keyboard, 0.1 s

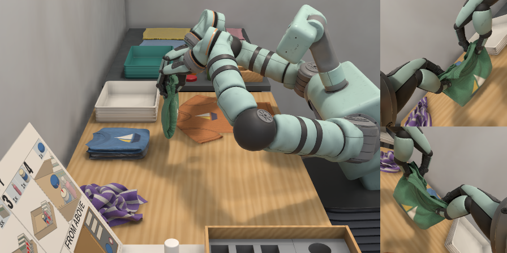R -52 468 1416, -14 98 -17, -96 -17 -22, 3, tips 15 33 104, 18 48 105, 3 48 105. L -52 468 1311, -14 98 17, 96 18 -22, 2, tips 14 -34 103, 18 -49 105, 3 -49 105. Base. Camera 662, 0 40 92, 100 0 0

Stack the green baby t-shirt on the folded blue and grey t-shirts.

R> a1 f1 x3 L> a1 f1 x2
